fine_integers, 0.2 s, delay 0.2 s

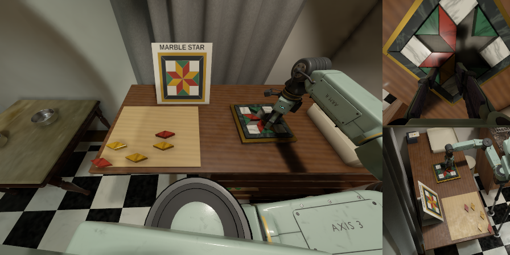R 643 -317 858, 0 0 -100, 80 -59 0, 42. Base. Camera 231 7 1303, 61 6 -79, 10 -100 0
64323,-31659,85773,-28045,-14134,55,4183,0,0,0

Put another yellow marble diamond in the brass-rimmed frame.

61902,-25180,89305,-27756,-14748,32,4509,-13,3,-1
